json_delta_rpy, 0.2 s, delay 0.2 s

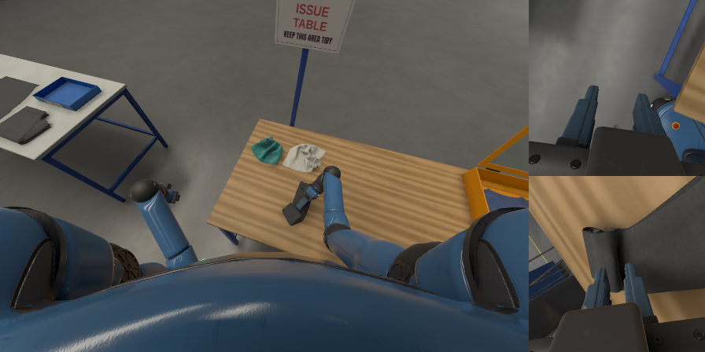R 412 -183 49, -40 54 -74, 45 -59 -67, 20. L 401 403 192, 32 15 -93, -15 -97 -21, 42. Base. Head 0 60. Camera 97 0 898, 50 0 -87, 0 -100 0

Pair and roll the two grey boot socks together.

{"right": {"position": {"x": -2.0, "y": 2.3, "z": 7.0}, "rotation": {"roll": -4.6, "pitch": -3.2, "yaw": -0.4}, "grip": 0.33}}
